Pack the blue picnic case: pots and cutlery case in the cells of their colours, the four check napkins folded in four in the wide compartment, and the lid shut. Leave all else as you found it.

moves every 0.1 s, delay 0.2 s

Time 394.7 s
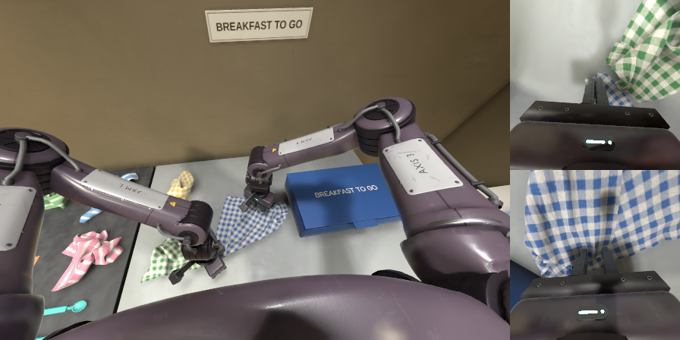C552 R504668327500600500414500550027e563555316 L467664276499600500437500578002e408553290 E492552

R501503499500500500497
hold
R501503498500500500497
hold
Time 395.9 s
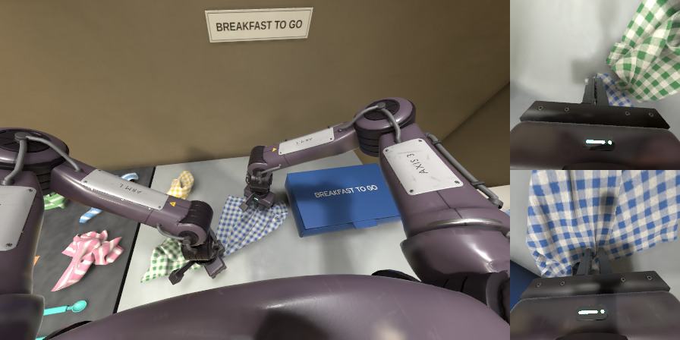C552 R504668327500600500414500551013e563555316 L467664276499600500437500578002e408553290 E492552

R501502498500500499497
hold
R501503499500500500497
hold
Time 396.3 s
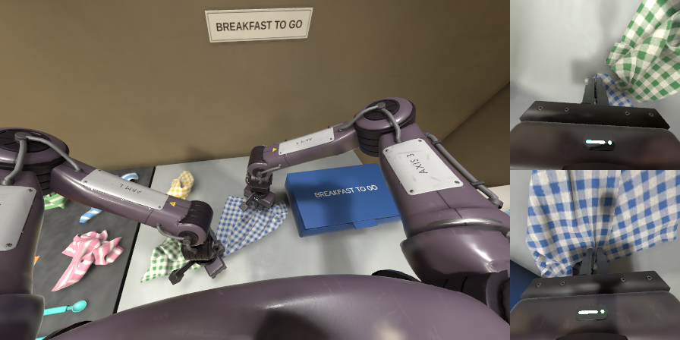C552 R504668327500600500414500551006e563555316 L466664276499600500437500578002e408553290 E492552

hold
hold
hold
R501503498500500500507
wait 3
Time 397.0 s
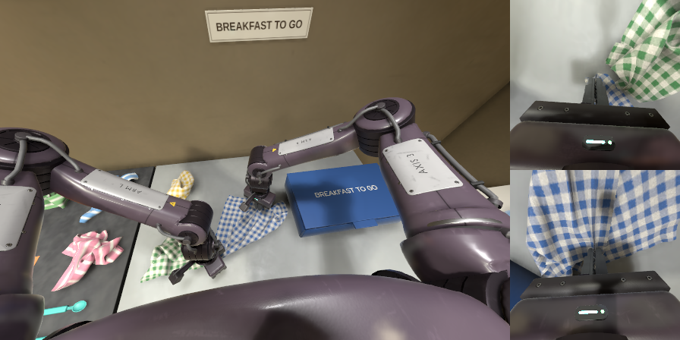C552 R504668327500600501414499551002e563555316 L467664276499600500437500578002e408553290 E492552

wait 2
R501495498499500500490
R501490496
R500488496
R499486496500501500500
R499485497
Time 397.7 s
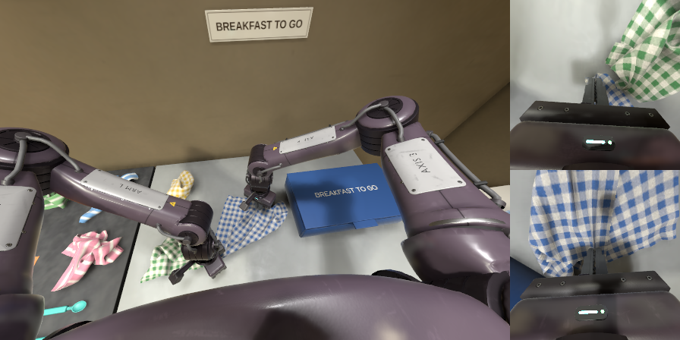C553 R504666326500600500414500551002e564554316 L467664275499600499437500578002e408553290 E492552

R500486496500501499500
R500486496
R500485496500501500500
R500486496
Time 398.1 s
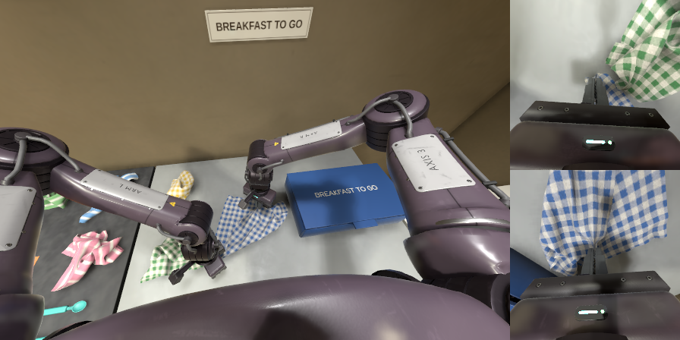C553 R504660325500600500414500552002e565551316 L467664275499600500437500578002e408553290 E492552

R500487496
R499492498
R500497499
hold
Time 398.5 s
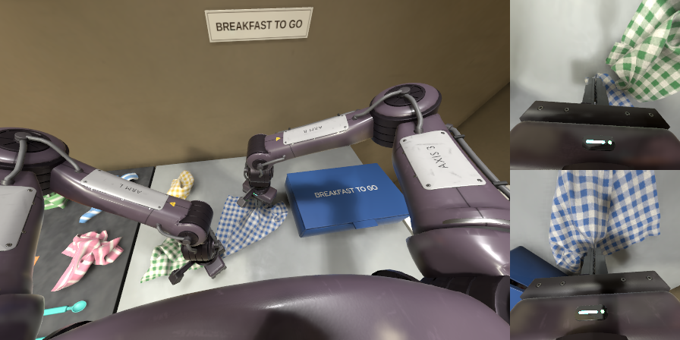C553 R503654324500600500415500553002e567547315 L466664275499600500437500578002e408553290 E492552

hold
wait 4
R504489499500504500500 L500488503501501498500
R507478499500508500500 L500476507502503496500
R508473500500508500500e512484496 L499472508503503496500
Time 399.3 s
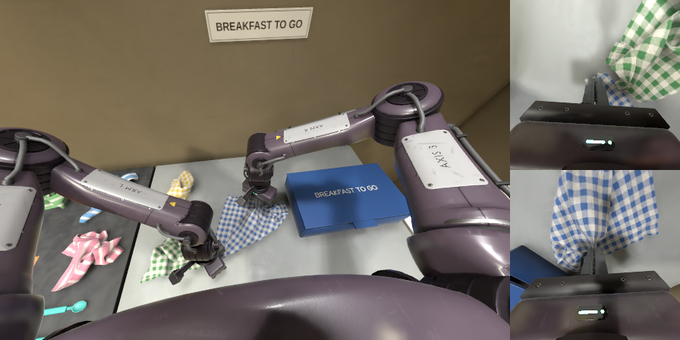C553 R503653324500600500415500552002e567547315 L467664275499600500437500578002e408553290 E492552

R509474499500508500500 L499473508503503496500
R509474500500508500500 L499473508503503496500
R509474500500508500500 L499473509503502497500
R509475500500508500500 L499474509503502497500
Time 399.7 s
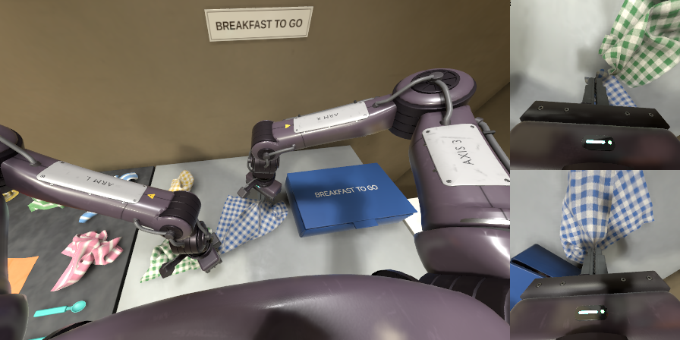C553 R507642324500600500422500562002e573541314 L466653279505600503441500581002e400544285 E492552

R509476499500508499500e507483494 L500474508502503496500e484483483
R508476499500508500500e505478493 L499473509502504496500e484483481
R507477497500508500500e506482493 L498474510502505496500e485486480
R508479496500508500500e508488493 L497475510502506497500
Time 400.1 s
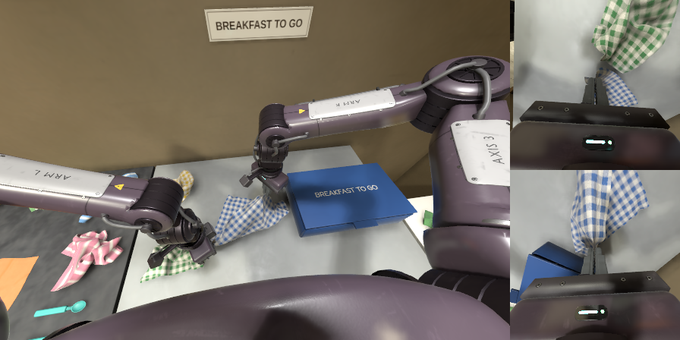C553 R511631324500600500430500572002e578535311 L465641283511599507444500583002e393537277 E492552

R508479497500508500500e507486492 L498474511502506497500
R508479498500508500500e505482491 L498474511501505497500
R508479497500508500500e505484491 L498475511501505497500
R508479496500508500500e505485491 L497475511502505496500
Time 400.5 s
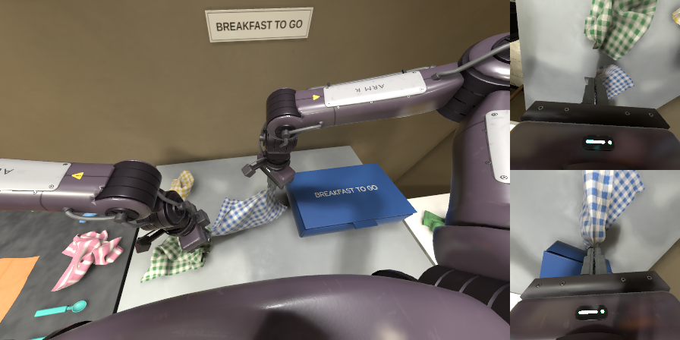C552 R514622324500600500440500580002e582527307 L464630288517598509452500587002e387531268 E492552

R508479497500508500500e503484490 L497474511502505496500
R508479497500508500500e506485489 L498474510501506497500
R508479497499508500500e504485489 L498475510501506497500
R508479497499508500500e503484488 L498474511502505497500
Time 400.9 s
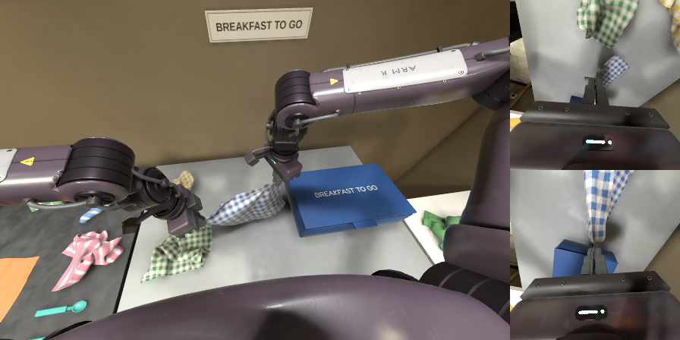C552 R517612323500600500450500587002e585520303 L463618294524597510458501591002e382529259 E492552

R508479497500508500500e504487489 L498474511502505497500
R508479497500508499500e504487489 L498475511502505496500
R507479497500508500500e502485487 L498475510502505496500
R506479496500508500500e503487488 L497476510501506497500
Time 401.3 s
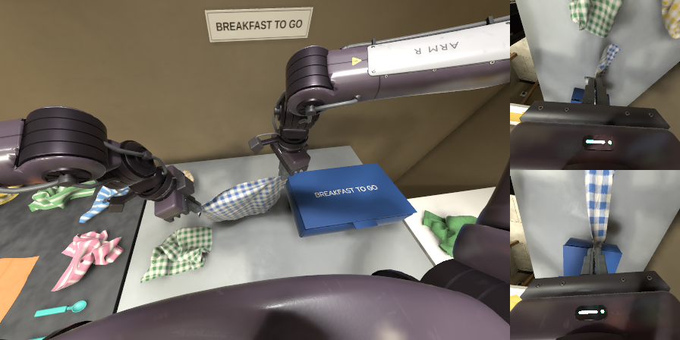C552 R521603322500600500462500592002e589513297 L462607299529595510467500594002e380527253 E492552

R506479496500507500500e503491490 L497477510501506497500
R505480496500507500500e502490489 L498477510501506496500
R505480496500508500500e500487487 L498477510500506496500
R505479496500507500500e501488488 L497477510501506497500
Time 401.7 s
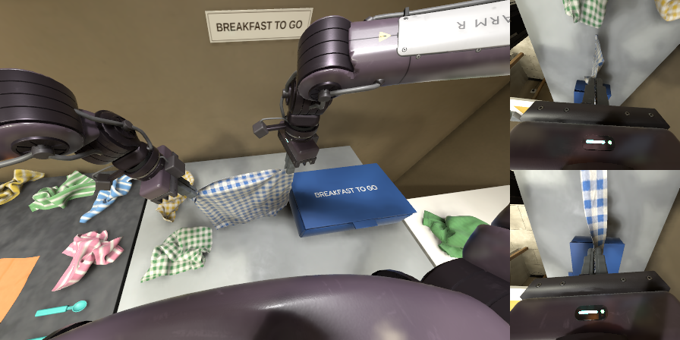C552 R524594321500600500473500596002e591508291 L460596304535593509475500597002e378526249 E492552

R505481496500507499500 L497480509501505497500
R504488497 L499488505500503498500
hold
L499500499
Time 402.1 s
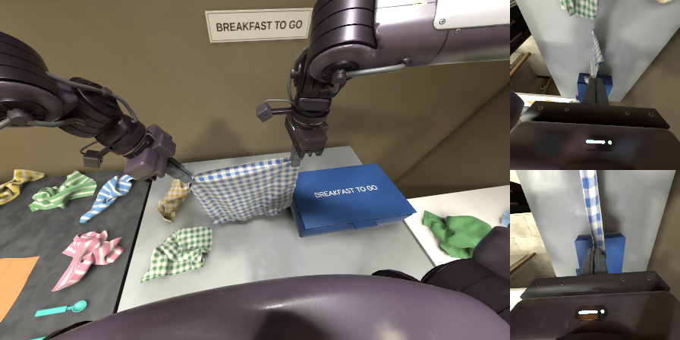C552 R525585320500600500484500599002e592503286 L459586309541591507484500599002e379524248 E492552

L499500498
hold
hold
hold
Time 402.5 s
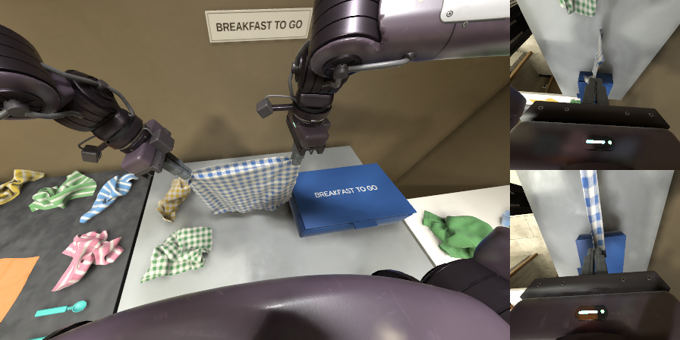C552 R525584320500600500485500599002e592503285 L459585309542590506485500599002e379524248 E492552

hold
hold
hold
hold
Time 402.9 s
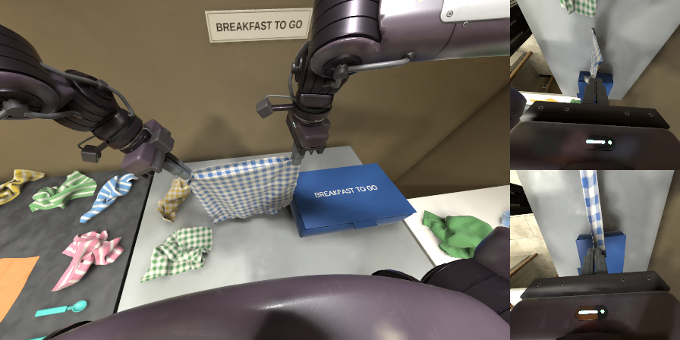C552 R525584320500600500485500599002e592503285 L459585309542590506485500599002e379524248 E492552

R502500499
hold
hold
hold
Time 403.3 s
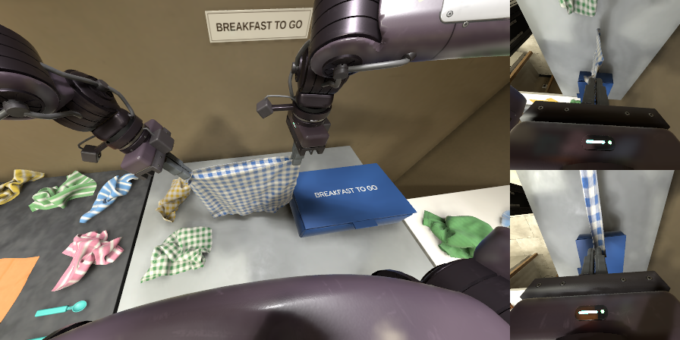C552 R525584320500600500485500599002e592503285 L459585309542590506485500599002e379524248 E492552

hold
hold
hold
hold
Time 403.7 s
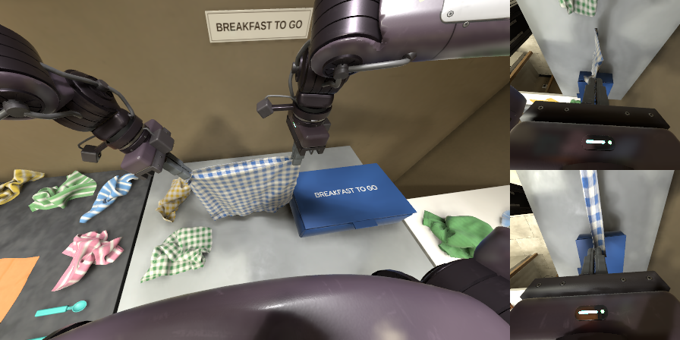C552 R525584320500600500485500599002e592503285 L459585309542590506485500599002e379524248 E492552

hold
hold
hold
hold
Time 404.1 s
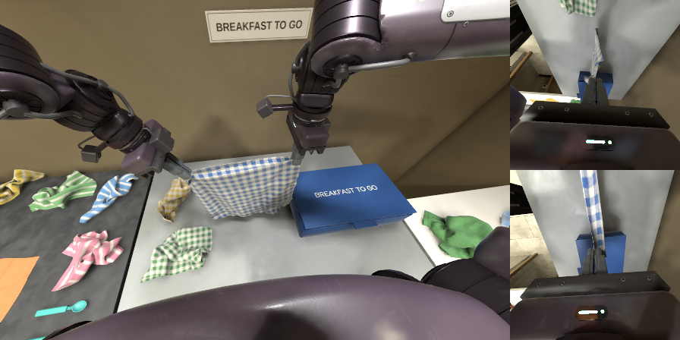C552 R525584320500600500485500599002e592503285 L459585309542590506485500599002e379524248 E492552

hold
hold
hold
hold
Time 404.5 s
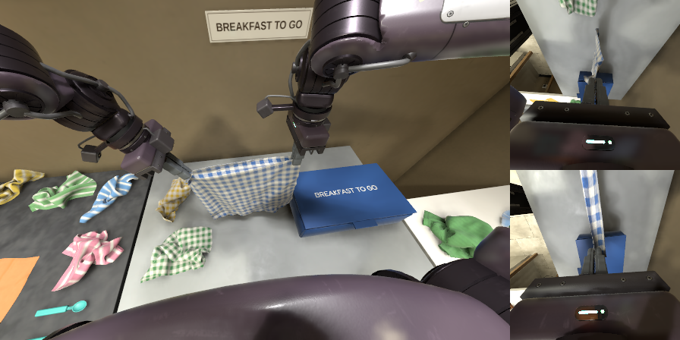C552 R525584320500600500485500599002e592503285 L459585309542590506485500599002e379524248 E492552

hold
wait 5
R504506494498499499500 L503506489498498501500
R507511489496497499500 L506511480496496500500
R509513486495496499500 L507512477495496500500
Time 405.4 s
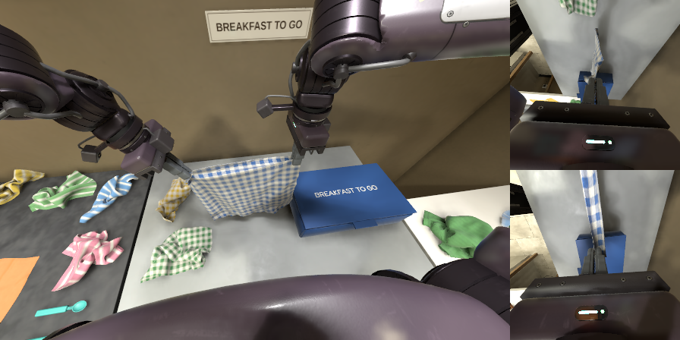C552 R526584319500600499485501599002e592503285 L459586309542590506485501599002e379524248 E492552

R509513486494496498500 L507512477494496500500
R509513487494496498500 L507512478494496499500
R508514487495496498500 L507512477494496499500
R508513487495497498500 L507512476494496500500
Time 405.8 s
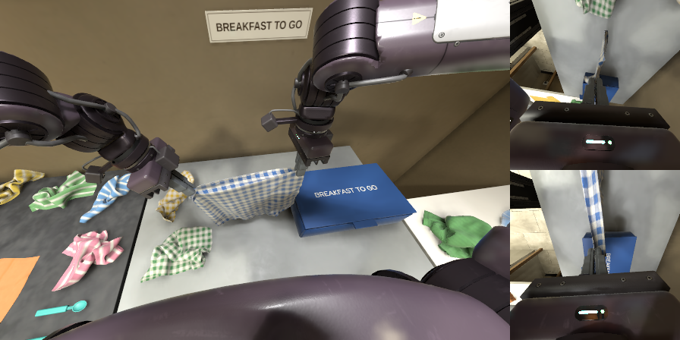C552 R528590314502600491479509597002e593505287 L463591300543590501479509597002e377527247 E492552

R508513487495496498500 L507512477495496500500
R508513489495496499500 L506512480495496500500
R507513492495497499500 L505513483495496500500
R504513499498498499500e495502505 L502513492497498502500
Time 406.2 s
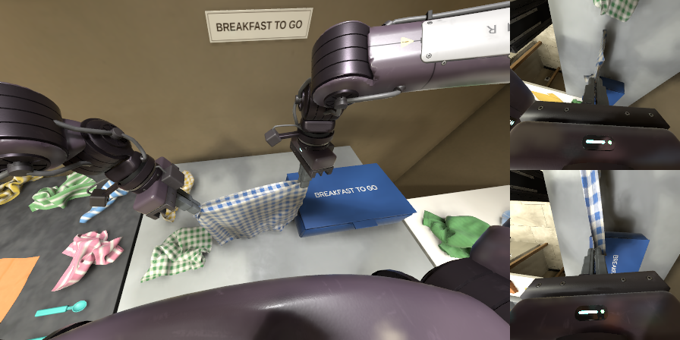C552 R531596309504599484474517595002e594507288 L466596291545589497474516595002e376530246 E492552

R501514506502499499500 L498513501500499503500e504496507
R500513510503499500500 L496513507501500504500
R498513512503500500500 L495513510502500504500
R498514513503500500500 L495514511502500504500
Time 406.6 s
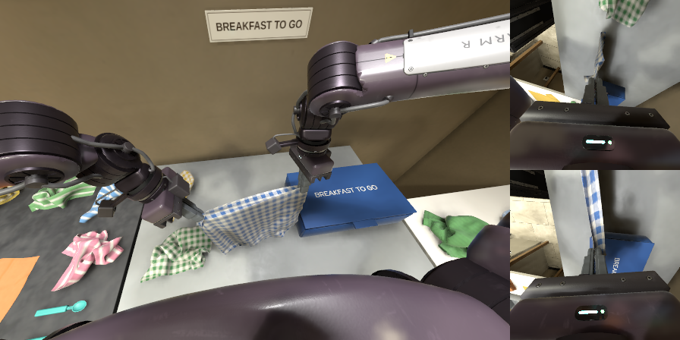C552 R532601309505598482472519594002e593509290 L467601290544590496471518594002e376531247 E492552

R498514513503500500500 L494515512502500504500
R498515514504500500500 L494516512502499504500
R498517515504500500500 L494517513503498504500
R498518516504500501500 L493518514503497504500
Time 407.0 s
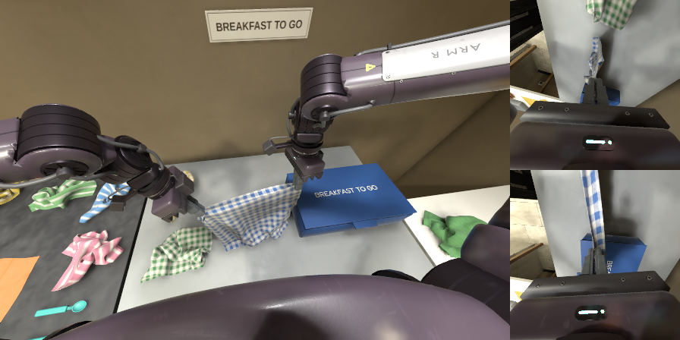C552 R530607315504599486472514595002e591511293 L465607296539592499471514595002e378530252 E492552

R497518516505499501500 L493518515503497504500
R497518516505500500500 L494518514503497504500
R498518516504500500500e494516513 L493518514502496504500
R498518517504500500500 L493519514502496504500
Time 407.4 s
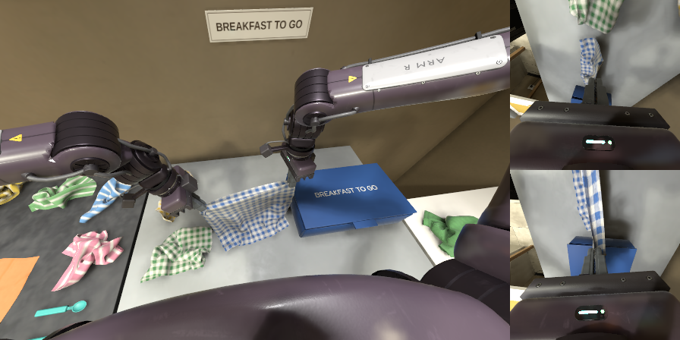C552 R528615322502600492471508595002e589514297 L463615303535593505467508594002e379531256 E492552

R498519517504500500500 L494519515503497505500
R498519516504500501500e495516511 L493518514503497505500e508500514
R498518516504500501500e497520511 L493518514503497504500e508500512
R498518516505500500500e495517510 L493518514503497504500
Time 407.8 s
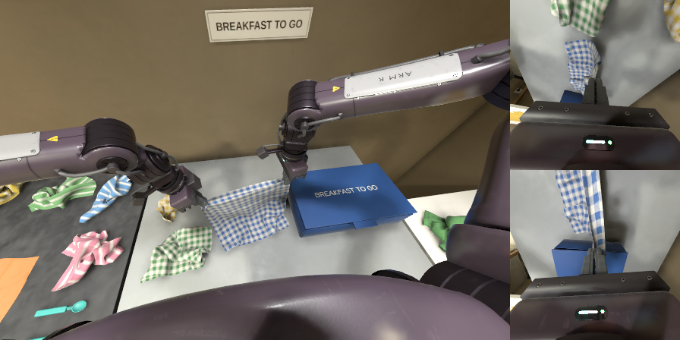C553 R525623330500600497471503596002e586520302 L461623310530595510462503593002e382533261 E492552

R498518516505500500500 L493518514503497504500
R497518517504500500500 L492518514503496504500
R497518517504500500500 L492519514502496504500
R498518516504500500500 L493519514502497504500
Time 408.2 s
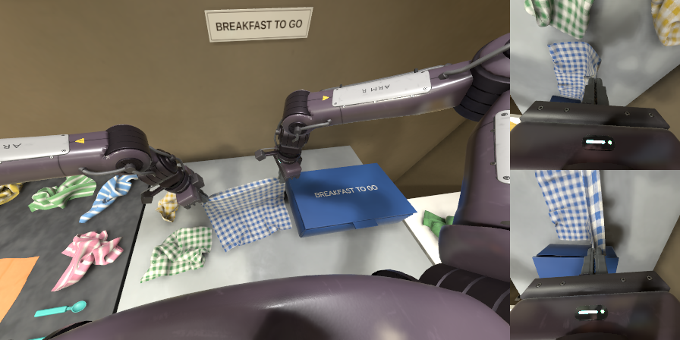C553 R523630337498600503471497596002e585526306 L458630317526595515459497591002e384534266 E492552

R499518516504500500500 L493518514503497504500
R499518516504500500500 L493518514502496504500
R498518516504500500500 L493519514501495504500
R498519517503500500500 L492519514501494504500
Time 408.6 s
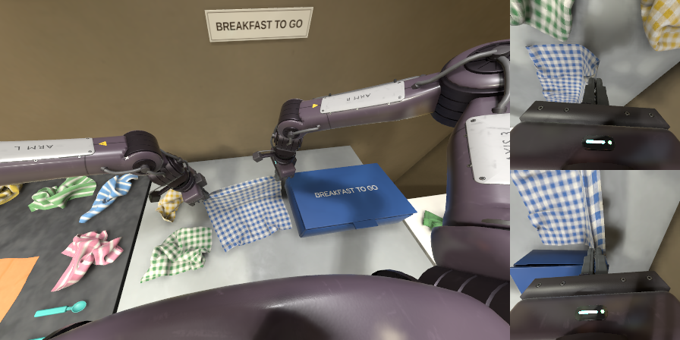C553 R521638344497600507471492595002e581531309 L456638325521596520455492589002e387537271 E492552

R498519517503500500500 L492519514500494504500
R498518516503500500500e491520507 L493519514500494504500
R499518516503500500500 L493518514501494504500
R499519516503501500500 L492518514501494504500
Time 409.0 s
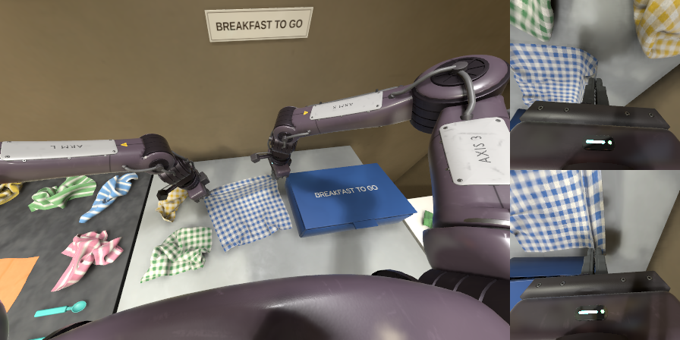C553 R519646352496599511471488595002e577536311 L454646332515596522448489585002e392540276 E492552

R499519516503501499500 L492518514501494504500e510518511
R499518516503500499500 L492519514500494504500e511519511
R498518517503500500500 L492519514500494504500e514517513
R499518517503500500500 L492518514501494504500e514514512
